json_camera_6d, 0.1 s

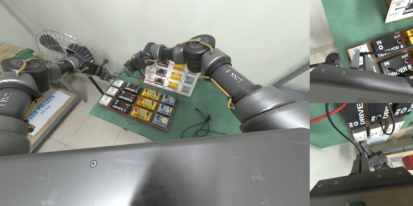R -210 -211 723, -66 12 74, -37 81 -45, 3. L -314 -197 824, 43 11 90, 62 69 -38, 12. Base. Camera 728, 0 -49 -87
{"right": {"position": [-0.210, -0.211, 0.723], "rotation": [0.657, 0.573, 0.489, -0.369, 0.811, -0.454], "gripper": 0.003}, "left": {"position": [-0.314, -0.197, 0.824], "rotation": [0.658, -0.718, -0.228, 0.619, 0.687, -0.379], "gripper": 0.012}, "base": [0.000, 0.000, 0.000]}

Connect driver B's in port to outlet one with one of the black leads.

{"right": {"position": [-0.209, -0.211, 0.723], "rotation": [0.657, 0.573, 0.489, -0.369, 0.811, -0.454], "gripper": 0.000}, "left": {"position": [-0.314, -0.195, 0.829], "rotation": [0.658, -0.718, -0.228, 0.619, 0.687, -0.380], "gripper": 0.000}, "base": [0.000, 0.000, 0.000]}
